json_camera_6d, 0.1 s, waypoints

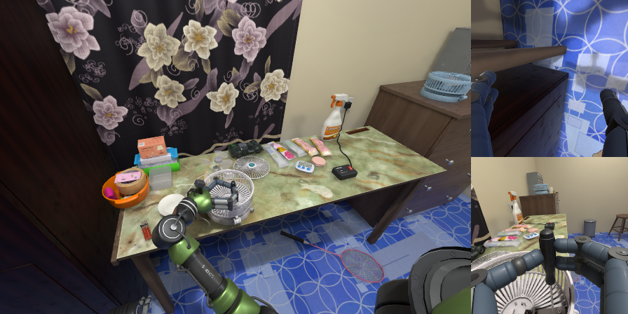R 0 99 646, 91 -25 33, 42 55 -73, 10, tips 0 -14 128, 12 13 130, -12 12 129. L -318 598 725, -14 40 91, 23 90 -36, 126, tips 0 75 145, 12 -74 147, -12 -74 147. Camera 1354, 0 -80 -61
{"right": {"position": [0.000, 0.099, 0.646], "rotation": [-0.003, -0.798, -0.602, 0.418, 0.546, -0.726], "gripper": 0.010, "thumb": [0.000, -0.014, 0.128], "index": [0.012, 0.013, 0.130], "middle": [-0.012, 0.012, 0.129]}, "left": {"position": [-0.318, 0.598, 0.725], "rotation": [0.964, -0.159, 0.215, 0.229, 0.904, -0.360], "gripper": 0.126, "thumb": [0.000, 0.075, 0.145], "index": [0.012, -0.074, 0.147], "middle": [-0.012, -0.074, 0.147]}}

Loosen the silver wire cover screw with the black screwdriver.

{"right": {"position": [-0.001, 0.101, 0.639], "rotation": [-0.003, -0.794, -0.607, -0.032, 0.607, -0.794], "gripper": 0.000, "thumb": [0.000, -0.002, 0.121], "index": [0.012, 0.000, 0.122], "middle": [-0.012, 0.000, 0.122]}, "left": {"position": [-0.318, 0.598, 0.725], "rotation": [0.964, -0.158, 0.215, 0.229, 0.905, -0.360], "gripper": 0.126, "thumb": [0.000, 0.075, 0.145], "index": [0.012, -0.074, 0.147], "middle": [-0.012, -0.074, 0.147]}}
